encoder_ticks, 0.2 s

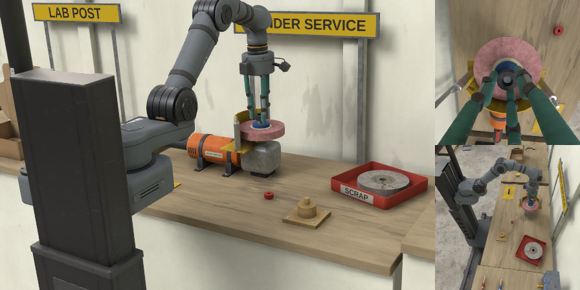R joints 15 -16 39 72 -23 81 -163, 650 -40 203, 1 0 -100, -64 -77 0, 38. Torso joints 750. Camera -927 -972 753, 77 54 -33, 55 -83 -6
2224,1869,2488,2873,1784,2971,196,38,750

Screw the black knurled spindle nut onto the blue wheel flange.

2225,1867,2490,2879,1788,2960,200,32,750
